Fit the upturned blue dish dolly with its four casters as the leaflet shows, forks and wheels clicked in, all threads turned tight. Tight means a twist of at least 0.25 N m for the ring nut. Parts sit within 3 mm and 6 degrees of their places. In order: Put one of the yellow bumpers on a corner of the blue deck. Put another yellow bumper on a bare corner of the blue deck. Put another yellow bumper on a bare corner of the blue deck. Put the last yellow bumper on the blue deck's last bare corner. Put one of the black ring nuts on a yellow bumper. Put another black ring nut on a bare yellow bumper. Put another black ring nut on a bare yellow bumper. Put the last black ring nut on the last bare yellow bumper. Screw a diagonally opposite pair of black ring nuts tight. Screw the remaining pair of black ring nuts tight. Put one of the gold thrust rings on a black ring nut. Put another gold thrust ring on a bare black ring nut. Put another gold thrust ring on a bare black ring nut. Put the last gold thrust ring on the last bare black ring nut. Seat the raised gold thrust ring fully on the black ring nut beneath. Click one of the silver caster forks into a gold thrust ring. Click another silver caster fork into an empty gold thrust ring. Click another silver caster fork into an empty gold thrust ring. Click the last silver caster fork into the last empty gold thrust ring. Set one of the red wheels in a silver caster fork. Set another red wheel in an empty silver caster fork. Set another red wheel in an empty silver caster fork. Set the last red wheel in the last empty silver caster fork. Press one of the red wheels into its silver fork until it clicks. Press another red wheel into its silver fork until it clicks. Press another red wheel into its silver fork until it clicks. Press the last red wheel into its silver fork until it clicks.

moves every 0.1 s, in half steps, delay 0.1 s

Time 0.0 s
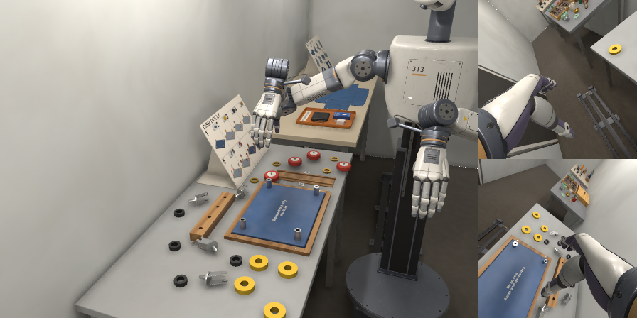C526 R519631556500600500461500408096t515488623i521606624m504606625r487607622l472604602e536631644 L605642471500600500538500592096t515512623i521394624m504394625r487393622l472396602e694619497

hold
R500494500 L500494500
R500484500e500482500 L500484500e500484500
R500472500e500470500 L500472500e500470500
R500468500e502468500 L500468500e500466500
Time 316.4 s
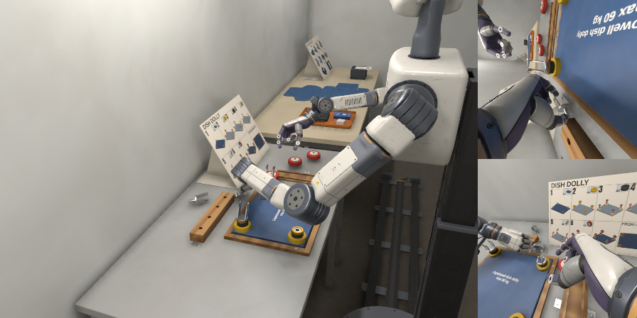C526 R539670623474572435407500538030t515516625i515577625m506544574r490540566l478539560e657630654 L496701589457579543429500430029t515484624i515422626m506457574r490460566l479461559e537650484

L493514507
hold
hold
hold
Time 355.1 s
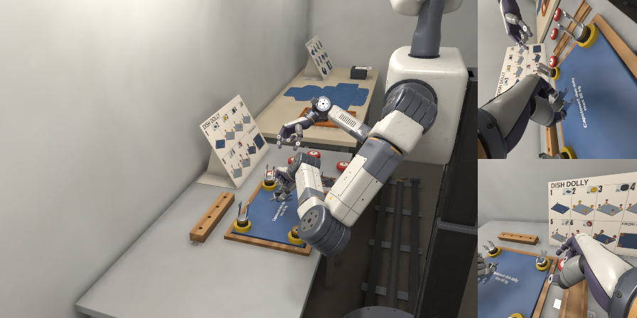C526 R539671623473571435407500538029t515516624i515577625m506544574r490541566l478540559e638669604 L527688558457590506494504400015t515475624i515434625m507455562r490458557l478459551e542647450

L511480435501436448500
L511480433505436448500
L513480431517438454500
L512480427528438459500
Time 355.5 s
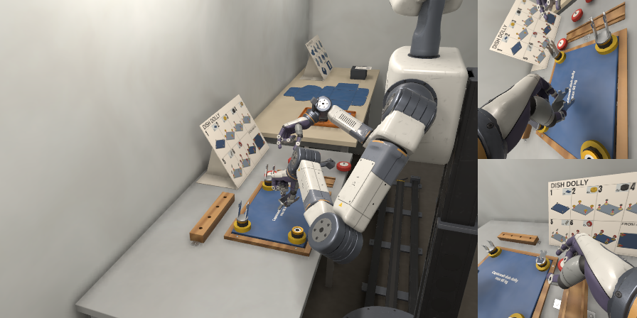C526 R539671623473571435407500538029t515516624i515577625m506544574r490541566l478540559e638669604 L530684545490600497537501407015t515474624i515434625m507455562r490457556l478458551e548648443

L514480423536436464500
L514482423538436464500
L516482425538436466500
L515486429536438466500
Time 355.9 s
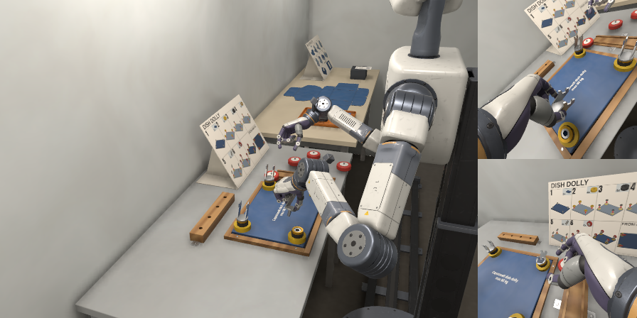C526 R539671623473571435407500538029t515516624i515577625m506544574r490541566l478540559e638669604 L534681531512597521573506431015t515474624i515434625m507455562r490457556l478458551e561644425

L517492437533446469500
L513504449527456475500
L509520471516472484500
L505534492
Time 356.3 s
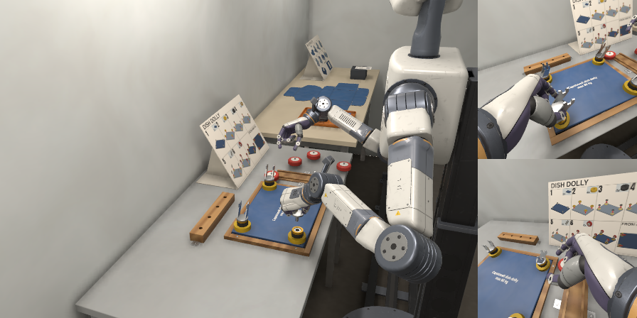C526 R539671623473571435407500538029t515516624i515577625m506544574r490541566l478540559e638669604 L537679521519587546592501460015t515474624i515434625m507455562r490457556l478458551e576634411

L502528504
L502514504500500500500
hold
hold
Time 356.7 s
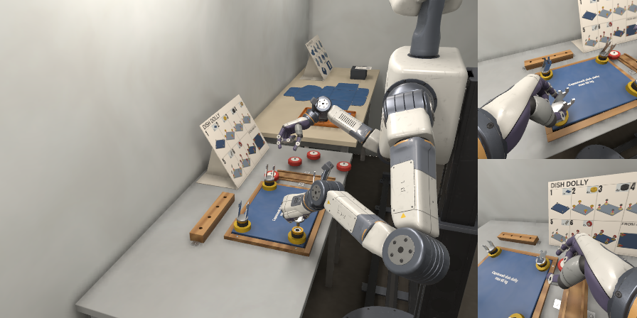C526 R539671623473571435407500538029t515516624i515577625m506544574r490541566l478540559e638669604 L537684521519586547593500463015t515474624i515434625m507455562r490457556l478458551e580636411

hold
hold
hold
L498500498500502500500
L494502495500504498500
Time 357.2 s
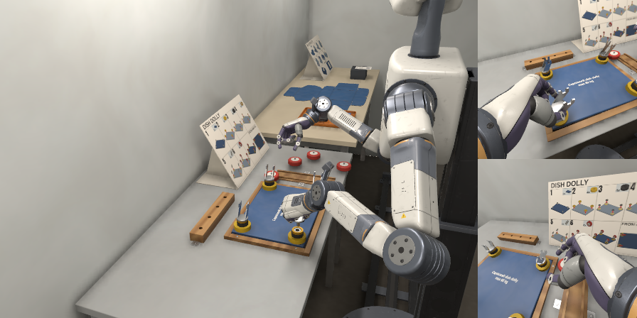C526 R539671623473571435407500538029t515516624i515577625m506544574r490541566l478540559e638669604 L537684521519586547593500463015t515474624i515434625m507455562r490457556l478458551e580636411

L493504493500504498500
L494506495e486488495
L500510498
L500512500
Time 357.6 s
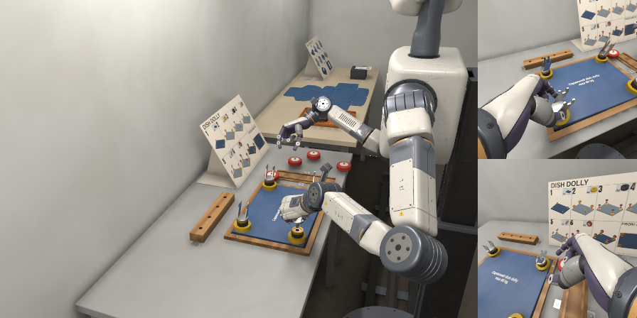C526 R539671623473571435407500538029t515516624i515577625m506544574r490541566l478540559e638669604 L536684520521586547592499461015t515474624i515434625m507455562r490457556l478458551e577634410

L500512500
L500512500
L500512500
L500514500
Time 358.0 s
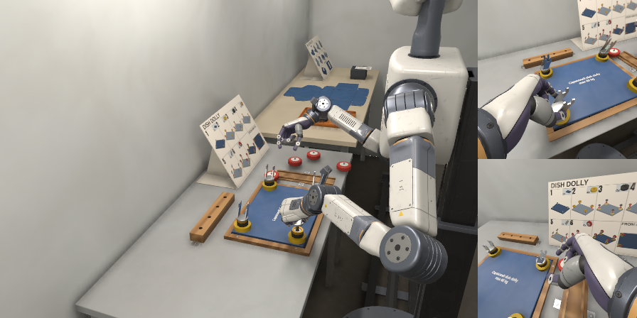C526 R539671623473571435407500538029t515516624i515577625m506544574r490541566l478540559e638669604 L536686520521586547592499461015t515474624i515434625m507455562r490457556l478458551e578635410

L500514500
L502512500
L502512500
L500512500
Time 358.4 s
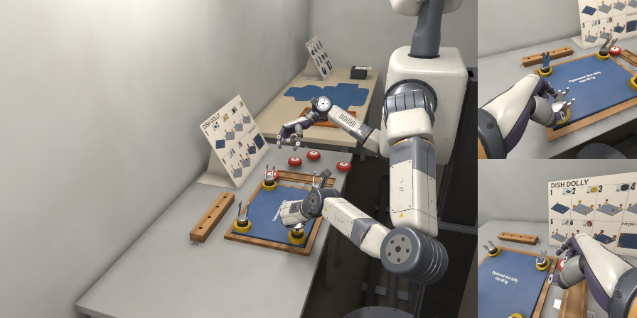C526 R539671623473571435407500538029t515516624i515577625m506544574r490541566l478540559e638669604 L536689520521586547592499461015t515474624i515434625m507455562r490457556l478458551e579636411

L498514500
L498512500
L500508500
hold
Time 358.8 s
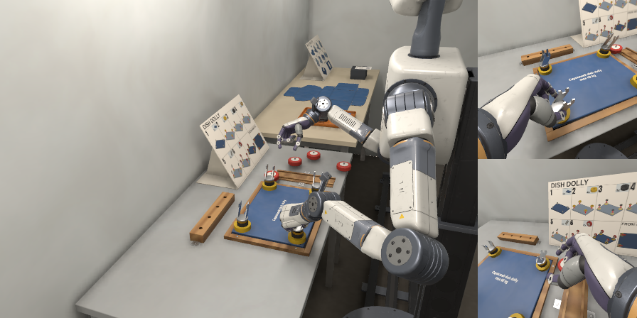C526 R539671623473571435407500538029t515516624i515577625m506544574r490541566l478540559e638669604 L536692520521586547592499461015t515474624i515434625m507455562r490457556l478458551e580637412

L500502500
hold
hold
L500508500500504500500
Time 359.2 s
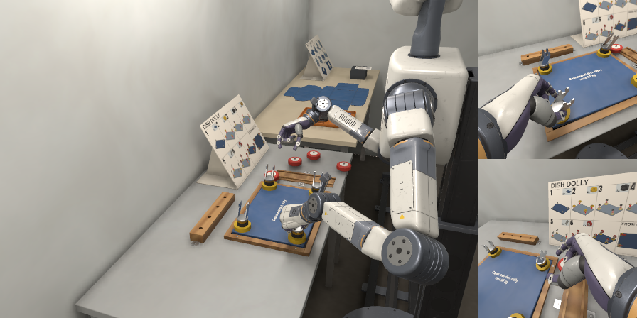C526 R539671623473571435407500538029t515516624i515577625m506544574r490541566l478540559e638669604 L536692520521586547592499461015t515474624i515434625m507455562r490457556l478458551e580637412

L500514500500506500500
L500520500t500483496r500499500
L500524500
L502528500
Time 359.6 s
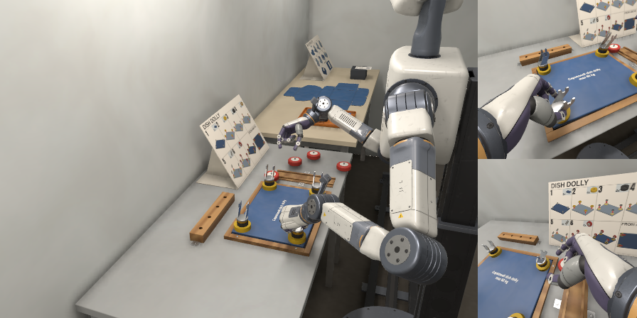C526 R540671623473571435407500538029t515516624i515577625m506544574r490541566l478540559e638669604 L536693520521586547591500459015t516475624i515435625m507455562r490457556l478458551e578636412

L502532500t501482495i503517495
L502536498
L502538498
L504538498
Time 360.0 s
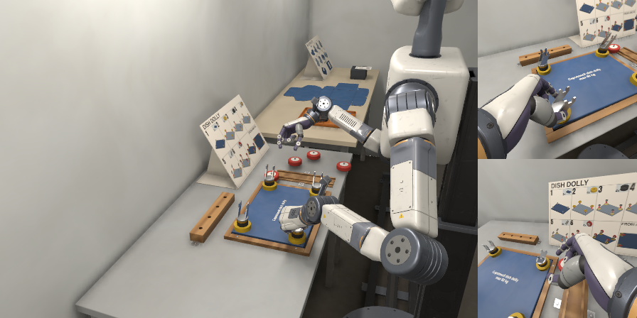C526 R540671623473571435407499538029t515516624i515577625m506544574r490541566l478540559e638669604 L536693520521585548591501459016t518476624i516436624m507455562r490457556l478458551e578637412

L506534501
L506520501
L506506501
L506496501
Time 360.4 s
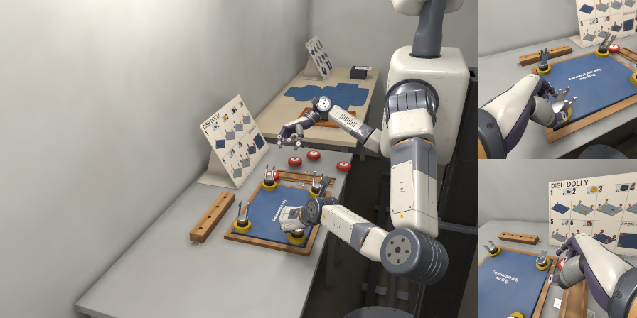C526 R540671623473571435407499538029t515516624i515577625m506544574r490541566l478540559e638669604 L536694520521585548591501458016t518476624i517436624m507455562r490457556l478458551e578636412

L506488501
L504488500
hold
Lt502484496i502518494
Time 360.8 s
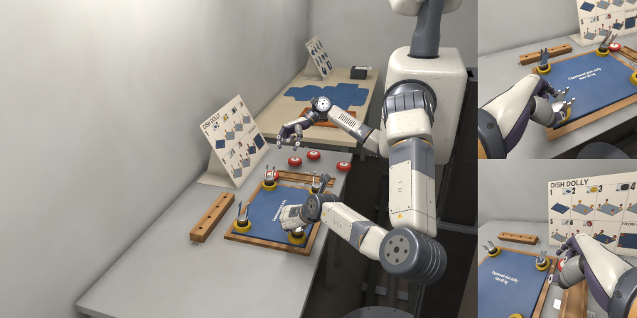C526 R539671623474571435407500538029t515516624i515577625m506544574r490541566l478540559e638669604 L536692520522586546591499459015t515475624i516434625m507455562r490457556l478458551e579636411

hold
hold
L502500500500500500500
hold
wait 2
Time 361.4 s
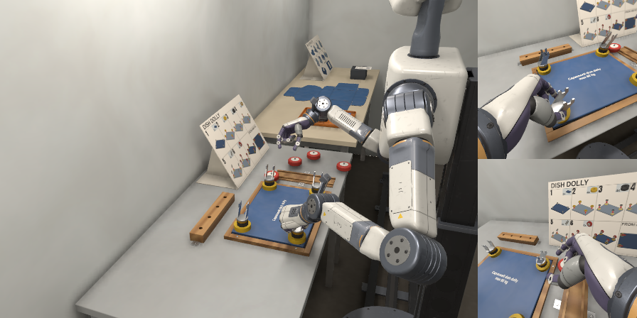C526 R539671623474572435407500538029t515516624i515577625m506544574r490541566l478540559e638669604 L536693520521586547591499459015t515475624i515434625m507455562r490457556l478458551e579637412

L500500500500500500500
Lt503483495i503518494
hold
L502498500
L500500500
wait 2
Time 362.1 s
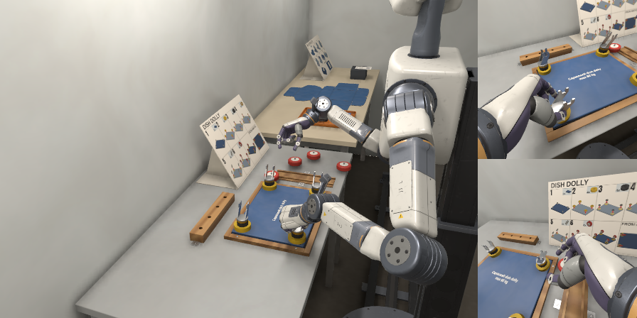C526 R539671623474571435407500538029t515516624i515577625m506544574r490541566l478540559e638669604 L536693520521586547591499459015t515475624i515435625m507455562r490457556l478458551e579637412

hold
R492518517506504497500t500495500i500505500 Lt502486497i502514496
R485538533511508493500t500485500i500515500 Lt501495499i501505499
R475556550517512490500 Lt500501500i500499500
R472564557519514490500 L500494498t500503500i500497500
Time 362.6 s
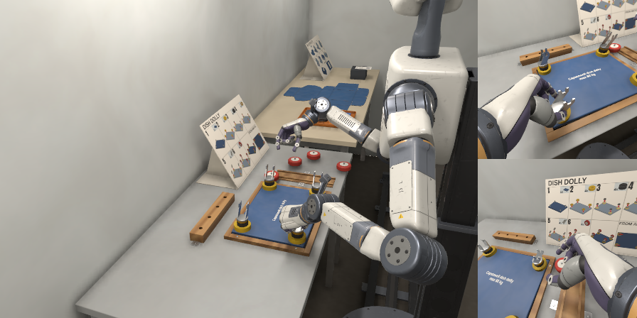C526 R538674626473574438408500540037t515512624i515583625m506544574r490541566l478540559e637669605 L536693520521586547591500459016t515476624i515434625m507455562r490457556l478458551e579637412

R474560556521514490500 L495464489t500505500i500495500
R477552546519514492500 L486434476498500500500t500509500i500490500m500501505r500500503l500501501
R482540536515512494500 L458424457490494497500t500506500m500502507r500502506l501502505
R487532527511508495500 L432436443481484494500m500502508r500502504l500502504
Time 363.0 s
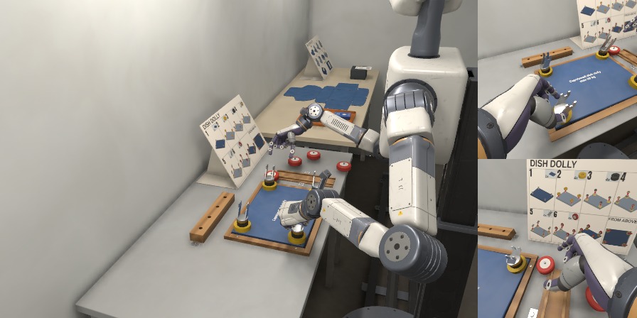C526 R533687638474583452413501549052t515501624i515592625m506544574r490541566l478540559e634668608 L535685517521586546591499459026t515482624i515426625m507456565r490457557l478459551e574628407

R492518517 L404458434471476491500m500500506r500502506l501502506
R495508508 L393478430467474490500m499499505
L387490428465474490500r500501504l501501504
L387492428465472490500r500500502
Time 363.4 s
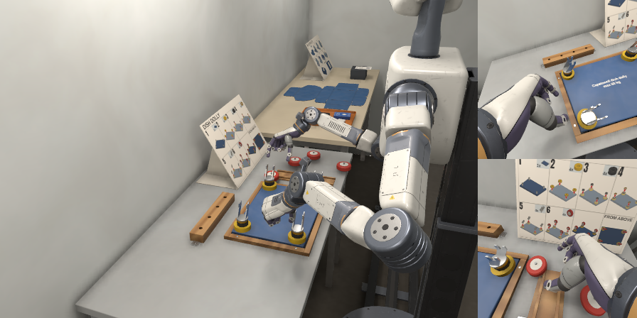C526 R531690641474585455414501551052t515501624i515592625m506544574r490541566l478540559e633668608 L516678505520592532596488475030t515484624i515423625m506456573r490459564l479461558e564621407

L387492428465472490500m500500501r500500502
R500500498500502500500 L391492430465472490500r500500501
L400492435467476492500
L412492442471478493500
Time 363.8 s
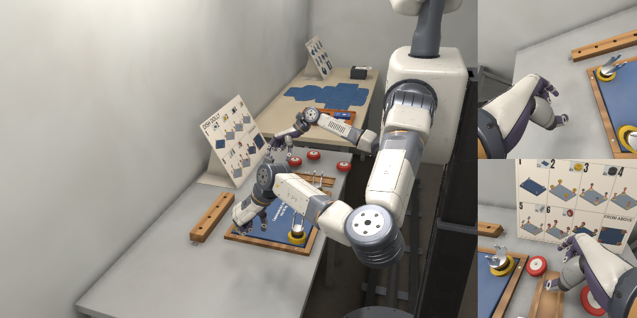C526 R531690641474586455414500551052t515501624i515592625m506544574r490541566l478540559e633668608 L495676490522596515597478497030t515484624i515422625m506456574r490459566l479461559e554624414

L432494457478482496500
L451498469484488496500
L474500483490494499500
L489500493
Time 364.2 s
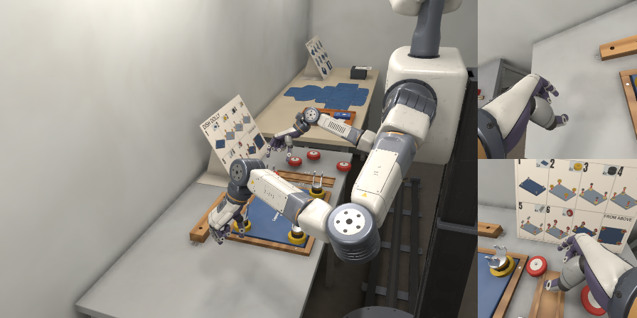C526 R531690640474586455414501551052t515501624i515592625m506544574r490541566l478540559e633668608 L484675483524597505596475509030t515484624i515422625m506456574r490460566l479461559e550626418

hold
hold
hold
R490520485489500507500
R481540470480500514500e502504484
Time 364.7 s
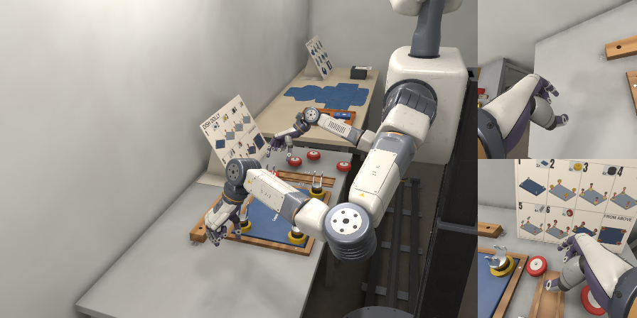C526 R531690640474585455414500551052t515501624i515592625m506544574r490541566l478540559e633668607 L482675482524597503596475511030t515484624i515422625m506456574r490460566l479461559e549627419

R476556459476500516500e505504486
R478554461481500512500e503502490
R481548466487500507500e502502496
R483542470494500503500e506500505
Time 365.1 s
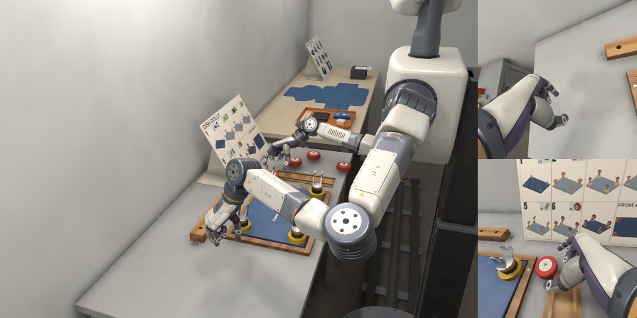C526 R527698634467577445414500551052t515501624i515592625m506544574r490541566l478540559e633669605 L482675482524597503596475511030t515484624i515422625m506456574r490460566l479461559e549627419

R488532481
R492524485
hold
hold
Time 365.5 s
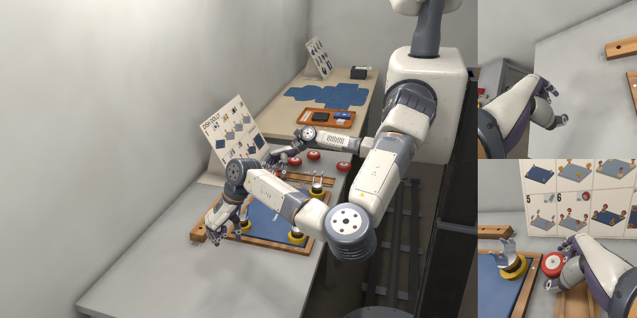C526 R524705629466574443414500551052t515501624i515592625m506544574r490541566l478540559e633669605 L482675482524597503596475511030t515484624i515422625m506456574r490460566l479461559e549627419

hold
Rt500507500i500494500
Rt500513500i500488500
Rt500513500i500488500
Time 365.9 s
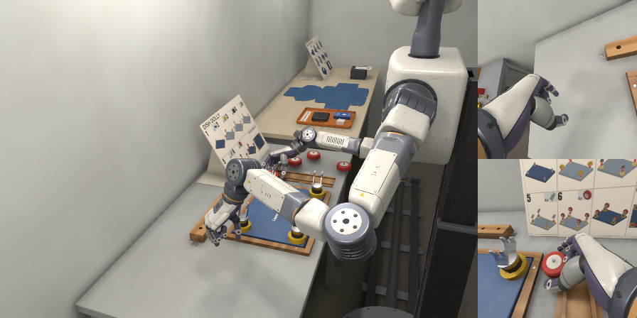C526 R524706629466575443414500551044t515507624i515587625m506544574r490541566l478540559e633669605 L482675482524597503596475511030t515484624i515422625m506456574r490460566l479461559e549627419

Rt500512500i500488500
Rt500502500i500497500
Rt501509500i501490500m500500498r500500498l501500499
R500502500t501516498i502483498m500500497r500500497l501500497
Rt501518498i502481498m500500497
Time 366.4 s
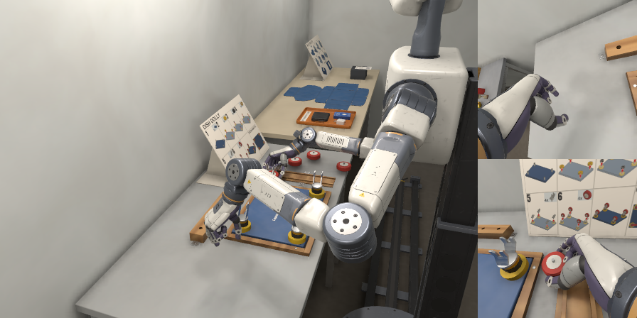C526 R524706629466575443414500551037t515511625i515582626m506544572r490541564l479540558e633669605 L482675482524597503596475511030t515484624i515422625m506456574r490460566l479461559e549627419

Rt501520497i502480497m500500497r500500497
Rm500500497r500500497l500500498
Rm500500497l500500498
Rm500500497r500500497l500501498
R500500500
Rm500500497r500501497l500501498
R500482500
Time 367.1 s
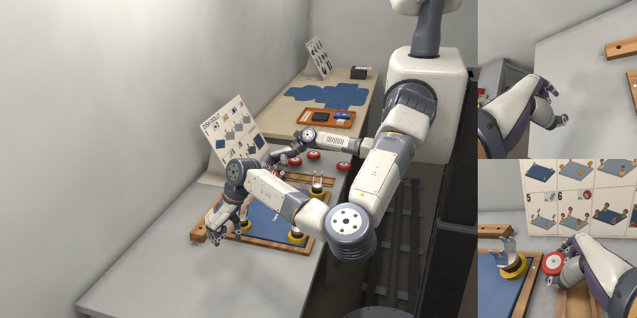C526 R524706629466575443414500551037t515511624i516582625m506544567r490540560l479540554e633669605 L482675482524597503596475511030t515484624i515422625m506456574r490460566l479461559e549627419

R500448500502498500500m500500497r500501498l500501498
R497414494512484497500
R494396483529462491500m500501498r500501498l500501498
R491394475546444487500
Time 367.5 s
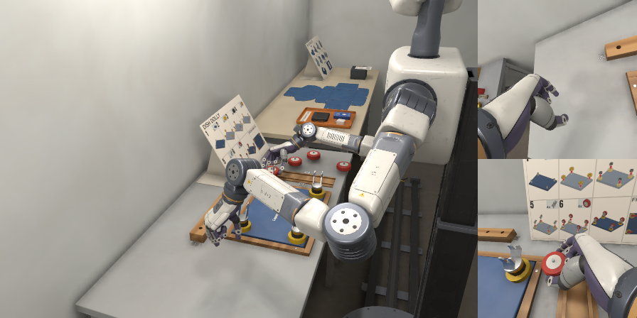C526 R524698629468576444413499549037t515511624i516582625m506544564r490541557l478541552e634668607 L482675482524597503596475511030t515484624i515422625m506456574r490460566l479461559e549627419

R489398471552434485500
R491408467555432490500
R494418465557430496500
R496432463556432504500
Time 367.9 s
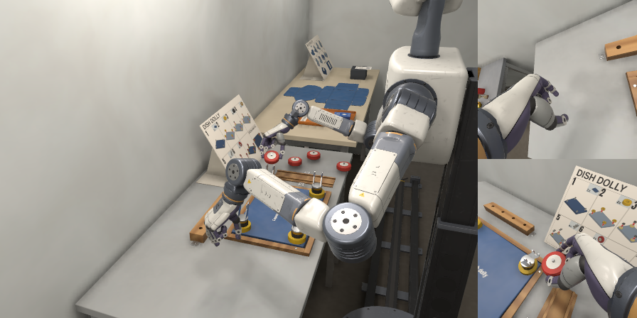C526 R523679624494593464401498510037t515511624i516582625m506545563r490542556l478542550e626661623 L482675482524597503596475511030t515484624i515422625m506456574r490460566l479461559e549627419

R498440466555432510500
R500452466553432516500e477472532
R502468466550432521500
R502482466547432529500
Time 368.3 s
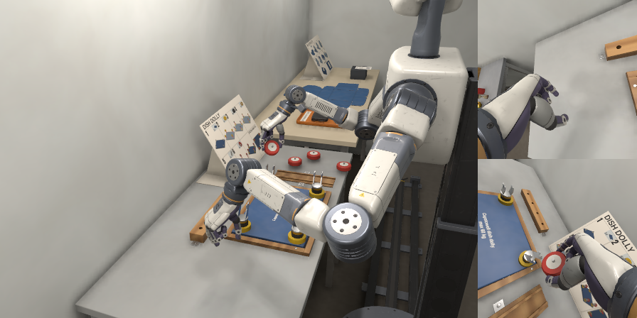C526 R523668619498600500406498465037t515511624i516582625m506545563r490542556l478542550e619654633 L482675482524597503596475511030t515484624i515422625m506456574r490460566l479461559e549627419

R504490466545432533500
R507500471540434538500
R507510473536432544500
R507520475529434545500
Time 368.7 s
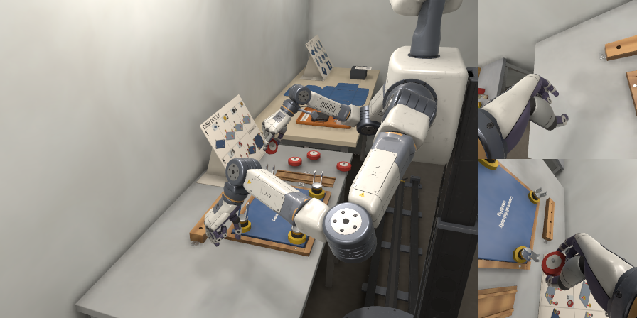C526 R522665613468591525436498423037t515511624i516582625m506545563r490542556l478542550e626651638 L482675482524597503596475511030t515484624i515422625m506456574r490460566l479461559e549627419

R506524479524442541500
R504532484517458530500
R501542492510476517500
R500540498
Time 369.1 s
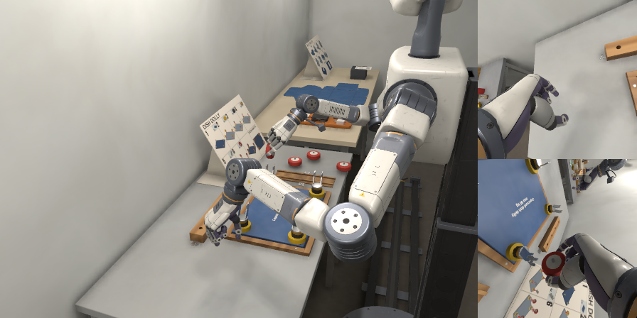C526 R522669609441577522464499407037t515511624i516582625m506545563r490542556l478542550e633650640 L482675482524597503596475511030t515484624i515422625m506456574r490460566l479461559e549627419

R500524500t502520498r499501500
R500506500500500502500
R500500500
hold
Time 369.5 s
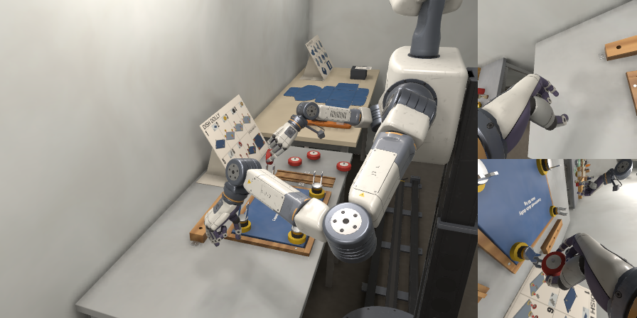C526 R522674609437575521468500405037t516511624i516582625m506545563r490543556l478542550e635651639 L482675482524597503596475511030t515484624i515422625m506456574r490460566l479461559e549627419

hold
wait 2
R500502500
R500506502
R500510502
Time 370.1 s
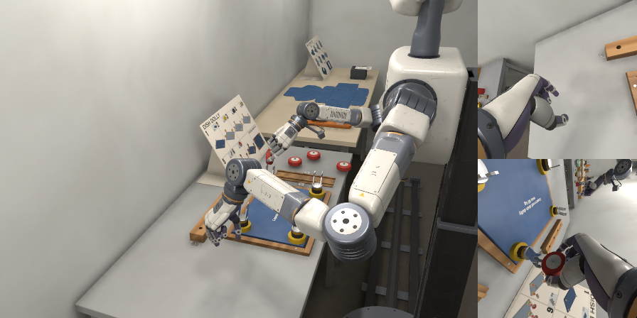C526 R522674609437575521468500405037t516511624i516582625m506545563r490543556l478542550e635651639 L482675482524597503596475511030t515484624i515422625m506456574r490460566l479461559e549627419

R500512500500500502500e505508490
R500512498
R500512500
R500512500
